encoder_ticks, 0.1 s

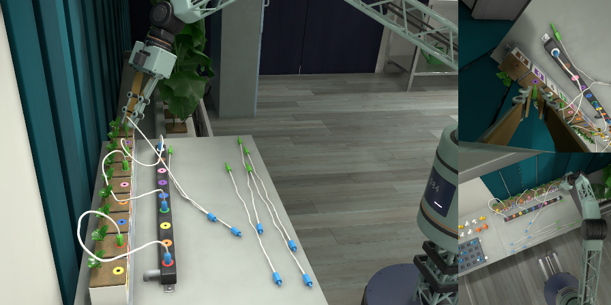R joints 22 58 62 36 51 -84, 1090 -270 974, 39 33 -86, -65 76 0, 15. Torso joints 133. Base. Camera 1007 1041 1583, -16 -86 -49, -99 16 4
2303,2711,2755,2458,2624,1095,15,133,0,0,2048

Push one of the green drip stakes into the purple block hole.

2303,2716,2756,2461,2620,1090,0,133,0,0,2048
